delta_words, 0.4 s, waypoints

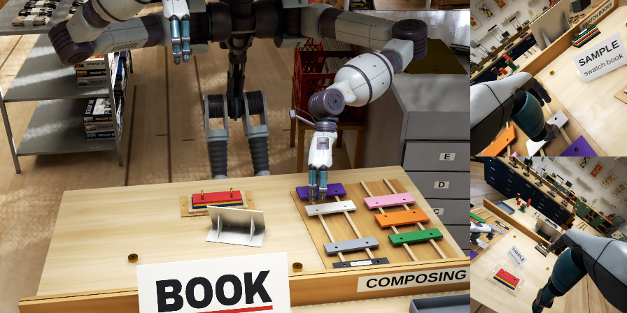R -160 524 1510, 0 100 0, 17 0 -99, 119, tips 21 -14 152, 30 130 154, 6 130 155. L 223 924 1399, -1 100 0, 8 0 100, 58, tips 22 -19 153, 30 -97 155, 6 -98 154. Base. Camera 1022, -1 50 86, 100 2 0

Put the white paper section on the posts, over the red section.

R down 1 tipaway 0 L right 47 down 22 near 10 ccw 16 close 1t500500500i500499500m500500500 B500500500
